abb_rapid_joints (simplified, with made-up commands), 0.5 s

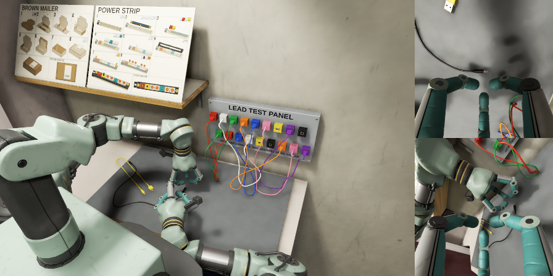R joints 54 12 -97 129 -3 -89 -77, 412 155 146, 74 67 -9, -6 -6 -100, 22, tips 0 -19 133, 17 9 132, -16 10 133. L joints 87 37 -95 94 -128 101 67, 539 202 62, 5 3 -100, 76 64 6, 20, tips 0 18 132, 16 -9 133, -16 -9 133. Torso joints 326. Base. Camera -52 -350 799, 66 50 -56, 57 -82 -6
T_ROB_R: MoveAbsJ [53.8,11.9,-97.2,128.9,-2.6,-89.2,-76.6], v10, fine, tool0;
T_ROB_R: g_MoveTo 21.9;
T_ROB_R: Set_thumb [0.0,-18.9,132.8];
T_ROB_R: Set_index [16.5,9.4,132.4];
T_ROB_R: Set_middle [-16.2,9.7,132.6];
T_ROB_L: MoveAbsJ [87.1,36.6,-94.7,94.1,-127.6,101.1,66.8], v10, fine, tool0;
T_ROB_L: g_MoveTo 20.3;
T_ROB_L: Set_thumb [0.0,18.3,132.4];
T_ROB_L: Set_index [15.6,-8.7,132.8];
T_ROB_L: Set_middle [-15.9,-8.9,132.6];
Set_torso [326.1];
Set_base [0.0,0.0,0.0];

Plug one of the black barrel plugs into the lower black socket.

T_ROB_R: g_MoveTo 22.2;
T_ROB_R: Set_thumb [0.0,-19.1,132.9];
T_ROB_R: Set_index [15.9,9.7,132.6];
T_ROB_R: Set_middle [-16.0,9.7,132.7];
T_ROB_L: MoveAbsJ [85.0,38.9,-98.7,96.9,-129.0,90.8,44.7], v80, fine, tool0;
T_ROB_L: g_MoveTo 20.2;
T_ROB_L: Set_thumb [0.0,18.1,132.7];
T_ROB_L: Set_index [15.3,-8.8,133.0];
T_ROB_L: Set_middle [-15.4,-9.2,132.8];
